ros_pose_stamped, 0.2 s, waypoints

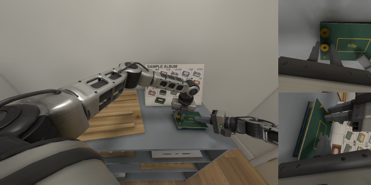R 573 -5 65, 10 86 -50, 6 50 86, 0. L 535 88 50, 0 0 -100, 41 -91 0, 26. Base. Camera 109 54 502, 63 49 -60, 62 -79 0
right_pose: {position: {x: 0.5730, y: -0.0048, z: 0.0646}, orientation: {x: 0.051, y: 0.865, z: 0.498, w: 0.031}}
right_gripper: {position: 0.0000}
left_pose: {position: {x: 0.5346, y: 0.0876, z: 0.0499}, orientation: {x: -0.978, y: -0.209, z: 0.001, w: 0.002}}
left_gripper: {position: 0.0259}
base: {forward: 0.0000, left: 0.0000, turn_left: 0.000}

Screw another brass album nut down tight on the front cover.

right_pose: {position: {x: 0.5726, y: -0.0045, z: 0.0633}, orientation: {x: 0.051, y: 0.865, z: 0.498, w: 0.031}}
left_pose: {position: {x: 0.5345, y: 0.0875, z: 0.0483}, orientation: {x: -0.896, y: -0.443, z: 0.001, w: 0.001}}
